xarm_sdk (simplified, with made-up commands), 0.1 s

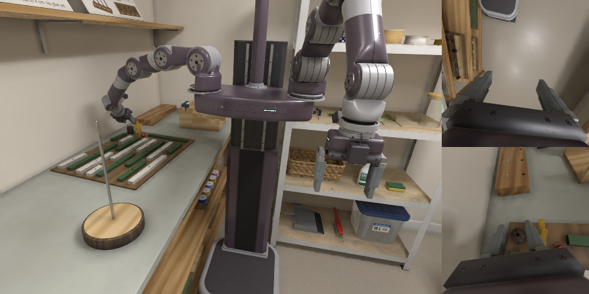R -228 -718 87, -76 -8 -64, -10 99 -1, 41. L 498 245 240, 0 0 -100, 0 100 0, 94. Base. Camera 1018 85 531, -90 -19 -39, -22 98 2
right.set_servo_cartesian([-228.4, -718.0, 87.2, -179.2, -50.3, -174.7])
right.set_gripper_position(367)
left.set_servo_cartesian([498.4, 245.3, 239.7, 179.9, -0.1, 180.0])
left.set_gripper_position(850)
base.move(0.0, 0.0, 0.0)

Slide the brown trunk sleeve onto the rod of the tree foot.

right.set_servo_cartesian([-227.8, -717.4, 57.9, -179.3, -50.3, -174.6])
left.set_servo_cartesian([498.4, 245.3, 239.6, 180.0, -0.1, 180.0])
